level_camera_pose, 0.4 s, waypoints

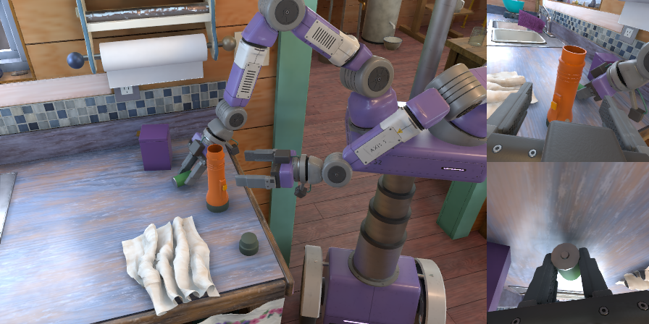R -159 734 924, -57 78 -24, 57 17 -80, 31. L 7 621 818, -97 14 21, 21 0 98, 94. Camera 1676, 0 59 80, 100 0 0
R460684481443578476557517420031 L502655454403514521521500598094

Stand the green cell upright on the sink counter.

R459677481436574481577562483000
